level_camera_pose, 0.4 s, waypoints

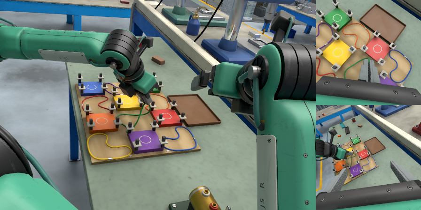R 165 231 464, -4 56 83, 100 6 1, 110. L 27 406 694, 38 82 42, 75 -1 -66, 3. Camera 488, 8 52 85, 99 -15 0
R541558366496556583600506501110 L507601424538582542575499434003

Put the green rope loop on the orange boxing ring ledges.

L502584423556580521537498407003
